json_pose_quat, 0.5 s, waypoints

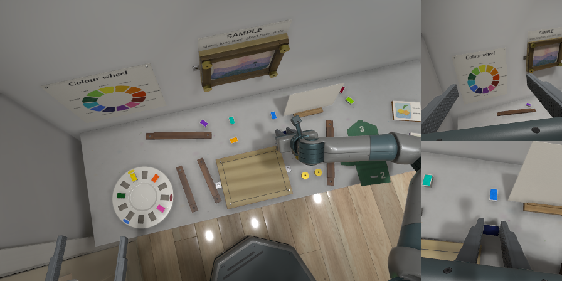R 586 -376 871, 44 -17 -88, -36 -93 0, 30. L 566 264 1270, 81 -55 -21, -55 -84 6, 128. Base. Camera 465 19 2000, 20 -13 -97, -54 -84 0
{"right": {"position": [0.586, -0.376, 0.871], "rotation": [0.046, 0.953, -0.178, 0.239], "gripper": 0.030}, "left": {"position": [0.566, 0.264, 1.270], "rotation": [0.201, 0.750, -0.205, 0.596], "gripper": 0.128}, "base": [0.000, 0.000, 0.000]}

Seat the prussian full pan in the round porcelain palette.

{"right": {"position": [0.621, -0.160, 0.884], "rotation": [-0.012, 0.969, 0.038, 0.246], "gripper": 0.025}, "left": {"position": [0.565, 0.264, 1.270], "rotation": [0.201, 0.750, -0.206, 0.596]}}
